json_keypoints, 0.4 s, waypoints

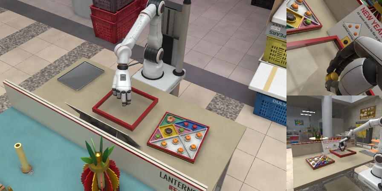R 556 126 104, 0 -1 -100, 81 58 -1, 16, tips 22 47 176, 34 82 177, 9 86 178, -14 61 79, -31 59 72. Base. Camera 1649 963 1348, -63 -41 -66, -56 83 2
{"arm": {"points": [556.1, 128.0, 224.0, 540.9, 115.7, 104.2, 570.5, 136.9, 103.8], "thumb": [21.8, 46.6, 175.9], "index": [33.5, 82.3, 177.4], "middle": [8.7, 86.4, 177.7], "ring": [-14.0, 61.0, 79.2], "little": [-30.9, 59.4, 72.1]}, "base": [0.0, 0.0, 0.000]}

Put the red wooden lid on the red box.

{"arm": {"points": [548.4, 271.2, 225.7, 541.6, 263.6, 105.7, 558.8, 277.1, 105.8], "thumb": [24.1, 77.5, 164.7], "index": [30.9, 67.8, 172.0], "middle": [8.0, 69.4, 169.7], "ring": [-14.3, 60.7, 79.1], "little": [-30.2, 59.1, 72.8]}}
